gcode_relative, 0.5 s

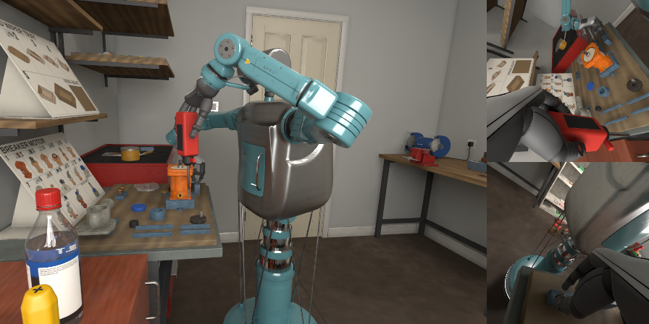R 266 -303 51, 0 0 -100, -70 71 0, 6, tips 15 32 125, 15 63 126, 6 44 75. L 459 270 325, 35 8 -93, -23 97 0, 36, tips 16 -21 124, 22 -72 125, 4 -72 125. Base. Camera 644 979 392, -43 -88 -19, -90 43 3

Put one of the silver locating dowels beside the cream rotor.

T1 G91 G1 X0.0 Y0.0 Z0.0 A0.0 B0.0 C0.5 S0.2
T1 M100 (thumb) 0.1 5.3 0.1
T1 M100 (index) 1.0 -6.3 -0.1
T2 G91 G1 X0.0 Y0.0 Z0.0 A0.0 B0.0 C0.0 S21.3
T2 M100 (thumb) 1.4 -0.1 -0.1
